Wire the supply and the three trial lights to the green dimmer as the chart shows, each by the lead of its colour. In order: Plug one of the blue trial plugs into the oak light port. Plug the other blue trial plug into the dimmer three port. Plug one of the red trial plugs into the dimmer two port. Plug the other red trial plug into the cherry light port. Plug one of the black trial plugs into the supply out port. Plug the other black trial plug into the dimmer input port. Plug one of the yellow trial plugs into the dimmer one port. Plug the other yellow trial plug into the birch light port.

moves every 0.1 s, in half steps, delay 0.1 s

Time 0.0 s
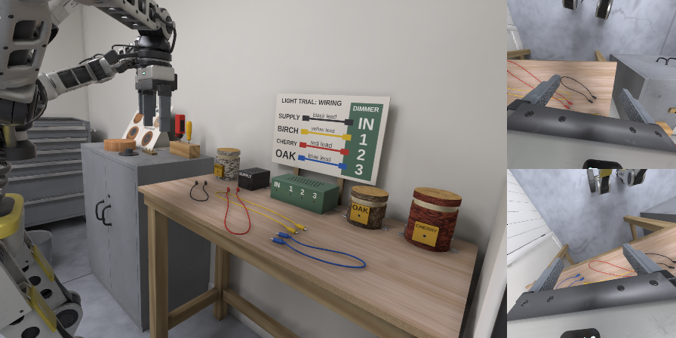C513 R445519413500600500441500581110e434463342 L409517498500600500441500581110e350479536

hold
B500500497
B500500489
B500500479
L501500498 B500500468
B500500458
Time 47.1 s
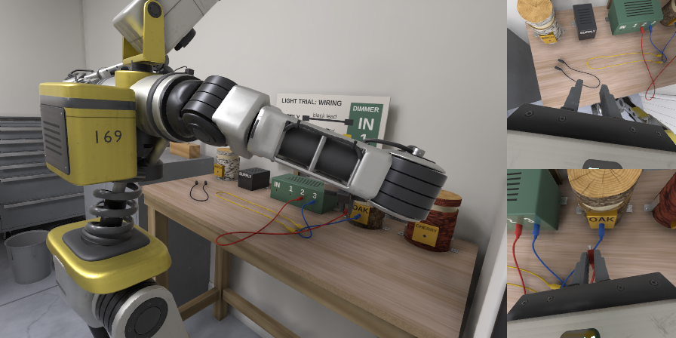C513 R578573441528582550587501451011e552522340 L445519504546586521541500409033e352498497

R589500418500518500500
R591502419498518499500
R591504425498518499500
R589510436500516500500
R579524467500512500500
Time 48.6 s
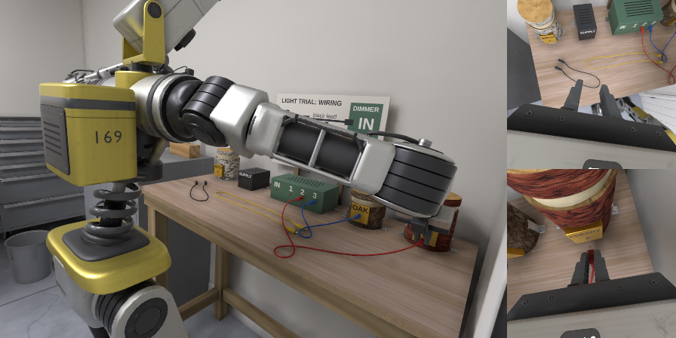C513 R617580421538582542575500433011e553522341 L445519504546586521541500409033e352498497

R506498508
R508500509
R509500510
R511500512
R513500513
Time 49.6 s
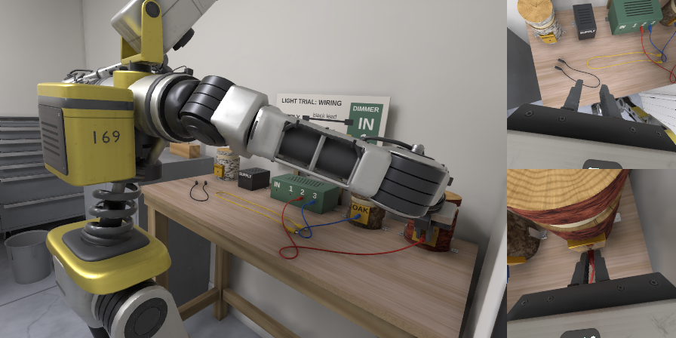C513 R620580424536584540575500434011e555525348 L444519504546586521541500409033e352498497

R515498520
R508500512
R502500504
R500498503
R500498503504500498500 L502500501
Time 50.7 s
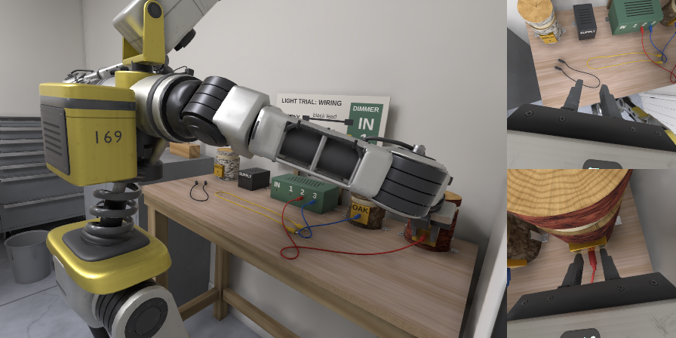C513 R620580425537583542575500434032e554524347 L445519505546586521541500409033e352498497

R498498499 L500502503500498500500
R495486496 L503512513500490500500
R492472491 L506526524500480500500
R485456490 L509544539501466498500
R471446491 L512558551503454497500
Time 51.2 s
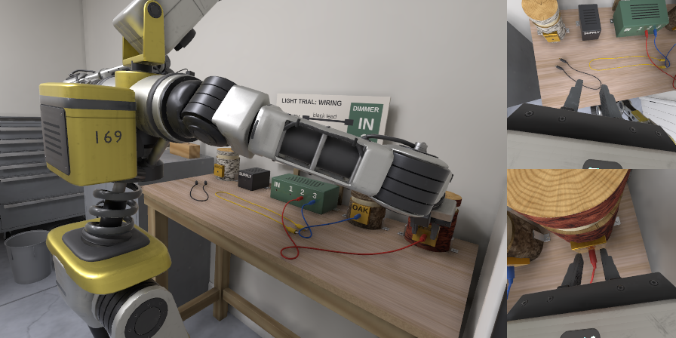C513 R619575424537583542575500433032e554522343 L446523508543586526551500414033e354498499

R449450499499498502500 L514570564503446497500
R430462506497498503500 L514580571503438497500e538486526
R419474513496498505500 L514584574503434497500
R415478518496498505500 L514582574505434497500
R414480519496498505500 L514582574507434498500
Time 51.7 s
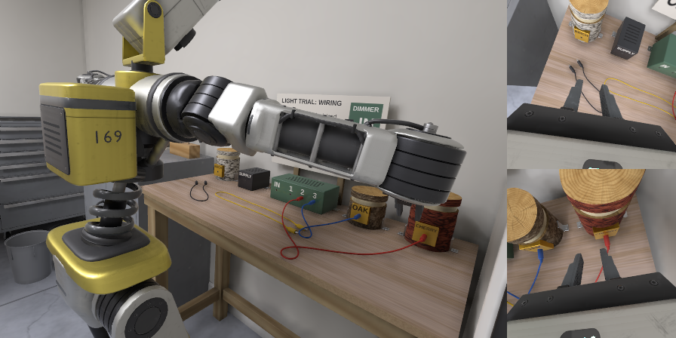C513 R602564425535584541576500434032e552516337 L449543526525585547588500453033e366495506

R415482518 L512582573506434499500
R425484515497500503500 L512584570506434499500
R436486512496500505500 L512582564506438499500e591516529
R453488510497498503500 L509578552503450500500e577520520
R470492508 L506568536503466500500e562524513
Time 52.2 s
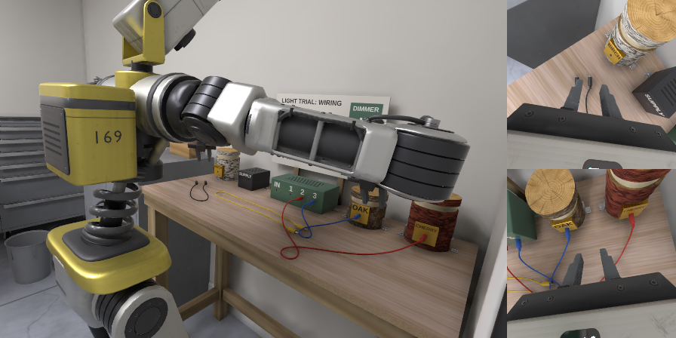C513 R582560429533586539576500435032e552515336 L453566545494582556600500510033e389499515

R485496503 L503554518503482500500
L501538506
R500502500 L499518502500498500500
L500506500
hold
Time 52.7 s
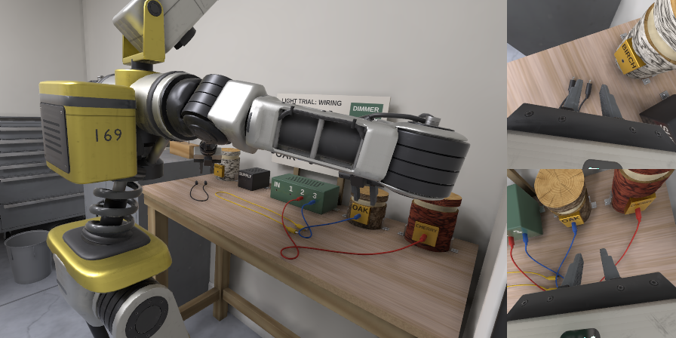C513 R579559429533586539576500435032e552515336 L453577548487582556598500522033e394502516

hold
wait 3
R500500503
hold
hold
hold
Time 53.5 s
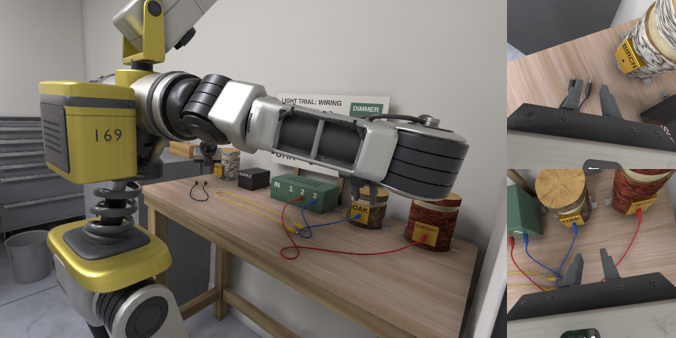C513 R579559430533586539576500435032e552515337 L453577548487582556598500522033e394502516

L499514502
L499528502
L499540502
L500546500
L500540500
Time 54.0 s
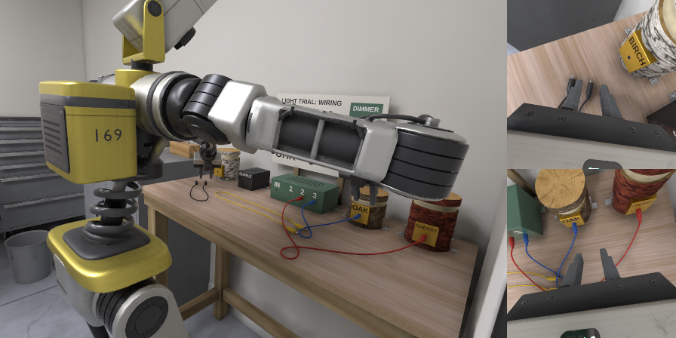C513 R579559430533586539576500435032e552515337 L453585548487582556598500522033e396506516

L500528500500500500468
L498516499
hold
hold
L500498500
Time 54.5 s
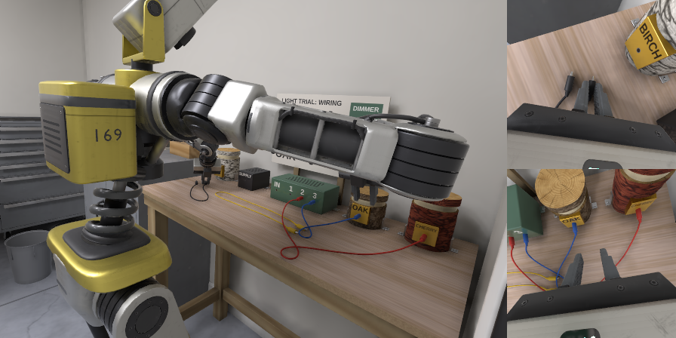C513 R579559430533586539576500435032e552515337 L453588548487582556598500522012e397508516

L500484500
L502466501
Re502500501 L503448500e487470500
L507438495500506500500e486466498
L524442481500522500500e488472498
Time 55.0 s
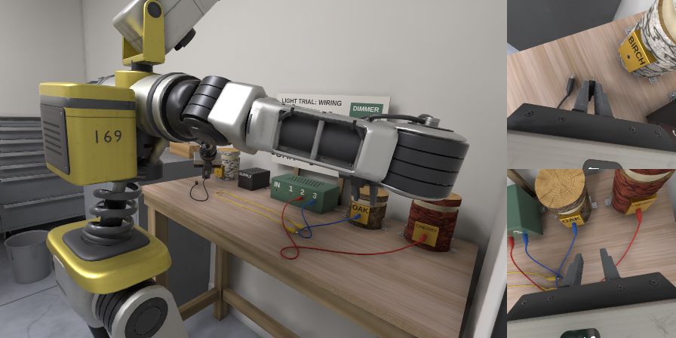C513 R579559430533586539576500435032e552515337 L454578548488582556598500520012e394503516

Re500502500 L545456467500540500500e493478499
L560478456500554500500e498486499
L567492451500560500500e503494500
L569498448500562500500e507494501
L570502447500562500500e509496502
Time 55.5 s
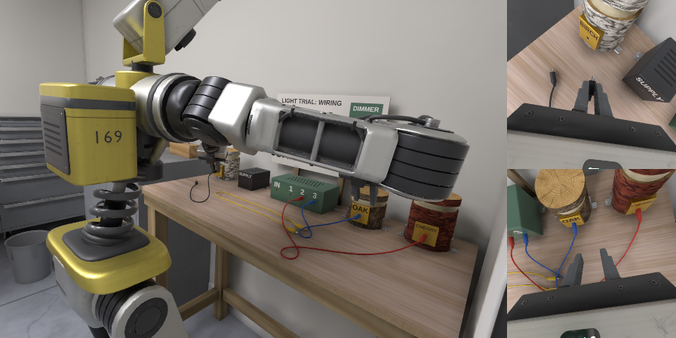C513 R579559430533586539576500435032e552515337 L469572536516582555596501472012e395499516

L571506452498560499500e512500502
R500500500 L572512464498556499500e523502501
L566524490500540500500e536508501
L555532512500524500500e538512501
L539530519498512499500
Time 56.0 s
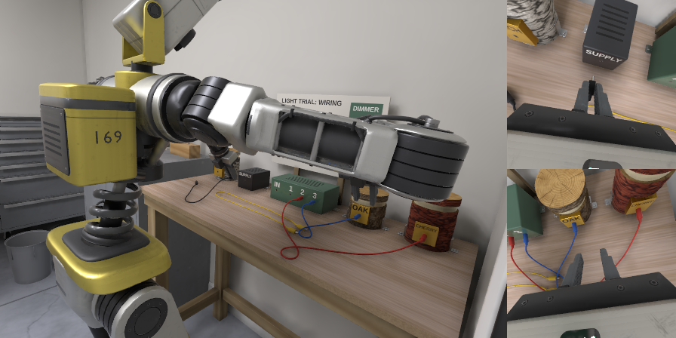C513 R579559430533586539576500435032e552515337 L487577530537582543576501435012e402501516

L522522518
L509510510501500498500
hold
hold
hold
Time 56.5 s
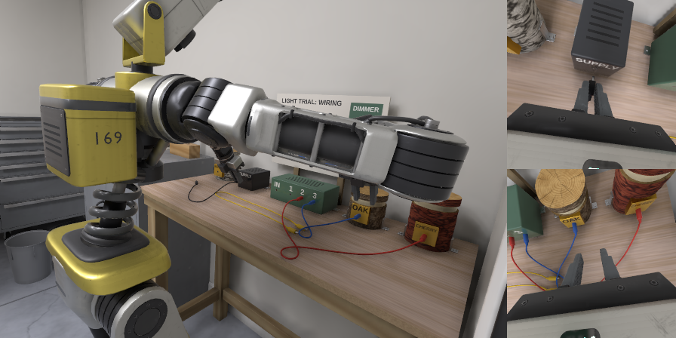C513 R579559430533586539576500435032e552516337 L490580532538582543574500433012e405503516

L505500507499500502500
L511498512497500503500
L513498513
L511498512
L511500512
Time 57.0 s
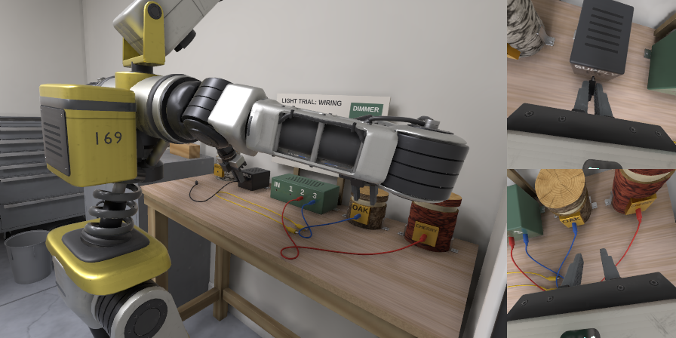C513 R579559430533586539576500435032e552516337 L493580535537583542574500433012e407502516

L513500513
L513500516
L514500517
L517500520
L519500524
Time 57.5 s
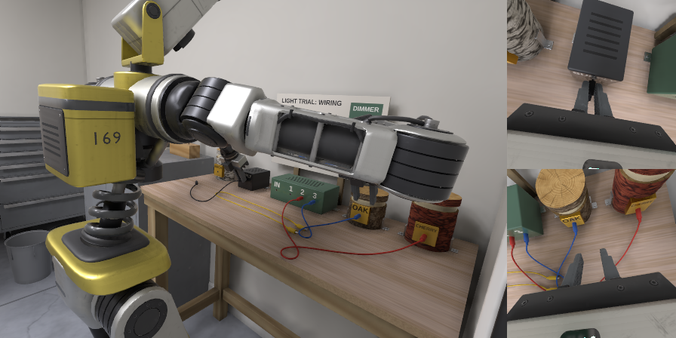C513 R579559429533586539576500435032e552516337 L495580537536584541574500433012e410503516

hold
hold
L507498511
L500498503
L500498500
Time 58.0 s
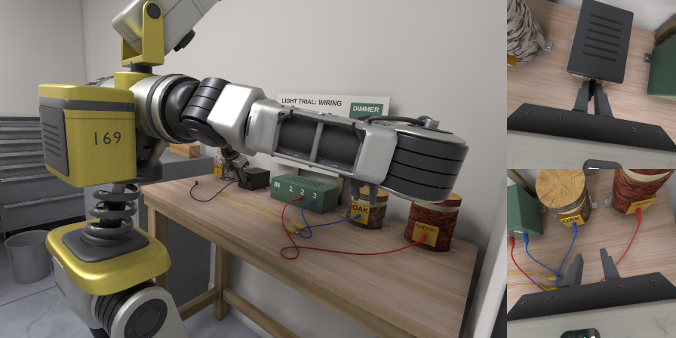C513 R579559430533586539576500435032e552516337 L495580537537583541574500433012e409503516

L500498500
hold
hold
L500498500500500500520
hold
hold
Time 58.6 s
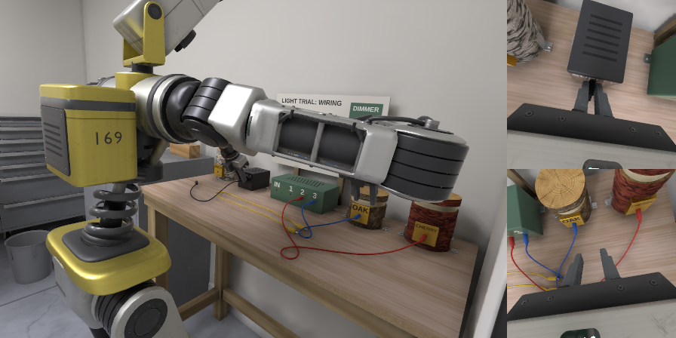C513 R579559430533586539576500435032e552516337 L495580537537583542574500433032e409503516

hold
L497492497
L494476495e490480499
L482460493500494500500e482474500
L462448492500486500500e466472500
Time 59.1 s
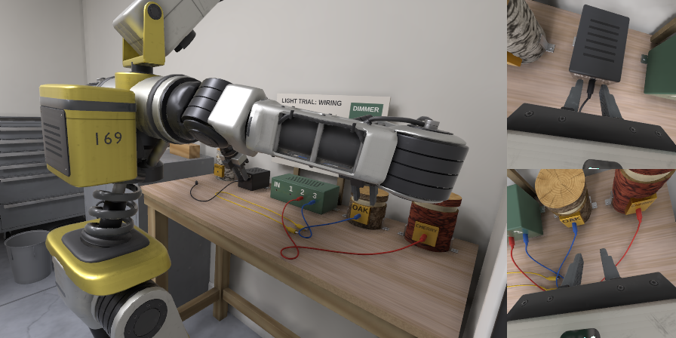C513 R579559430533586539576500435032e552515337 L493575536536583542575500434032e407500516

L439454501500472500500e453476500
L411478517500452500500e449490499
L392496527501438498500e450498497
L385504529501434498500
L386504527502436501500
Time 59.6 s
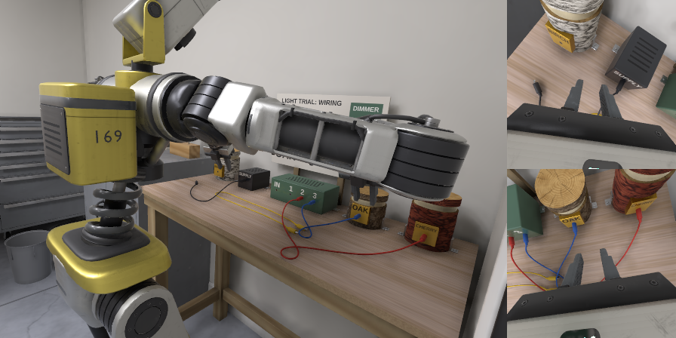C513 R579559430532586539576500435032e552515337 L469569540516582555596499473032e393497515

L387504526502436501500
L399512525502442501500
L417524519500452500500e475506495
L443532512499468502500e488508498
L474532507500484503500e499512502
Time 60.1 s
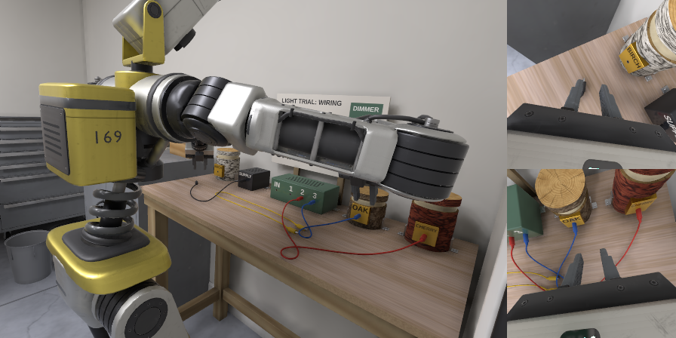C513 R579559430533586539576500435032e552515337 L445573546489582556598500520032e384500514

L493526502e510510503
L500512500
L500502500500500500500
hold
hold
L500516500
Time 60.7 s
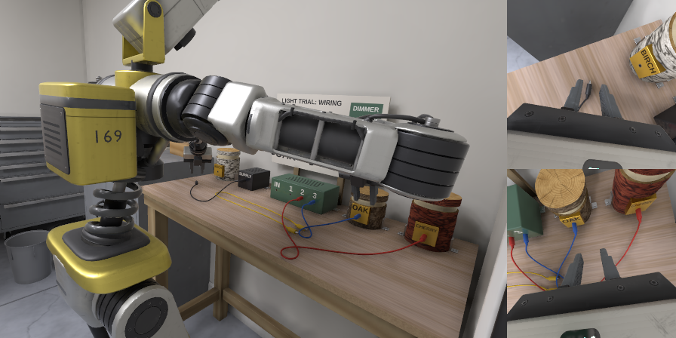C513 R579559430533586539576500435032e552515337 L444577546487582556598500522032e385501514

L498530499
L498542499
L500546500
L500540500
L500528500
